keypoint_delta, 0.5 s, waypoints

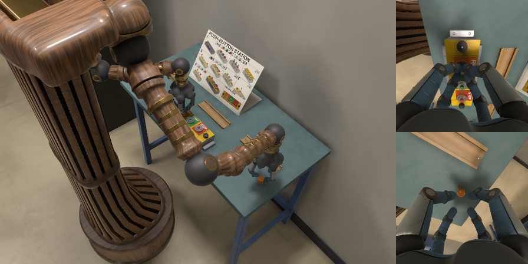R 310 1370 862, 0 100 0, 32 0 -95, 46, tips 0 -33 179, 33 0 179, 0 33 179, -32 0 179. L -70 1359 1243, -1 100 0, 12 0 99, 8, tips 0 14 179, 13 0 179, 0 -14 179, -15 0 179. Base. Camera 1458, 1 78 62, 100 -1 0

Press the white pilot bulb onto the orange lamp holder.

R501500500497501505501501496t500500500i500500500m500500500r500500500 L497490506503500510501500490t500507499i507500500m500492500r493500499 B500500500
